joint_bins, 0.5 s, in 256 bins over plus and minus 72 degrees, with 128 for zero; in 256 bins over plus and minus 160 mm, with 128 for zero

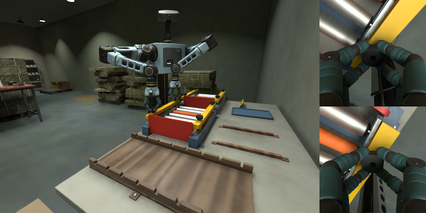R joints 36 90 -59 126 -104 72 -15, 342 -354 124, 0 1 -100, -59 -80 -1, 9, tips 19 -12 129, 19 13 130, -19 12 130, -19 -13 130. L joints 105 -10 -118 118 -90 55 3, 213 -64 124, 0 0 -100, -51 -86 0, 9, tips 19 12 130, 19 -13 130, -19 -12 130, -19 12 130. Torso joints 878. Base. Camera 1033 -791 379, -78 55 -28, 58 81 -3

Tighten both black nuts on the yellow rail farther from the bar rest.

126 128 130 128 128 129 228 0 128 128 128 128 128 128 128 128 128 128 128 128 127 128 128 128 128 129 25 0 128 128 128 128 128 128 128 128 128 128 128 128 128 128 128 128
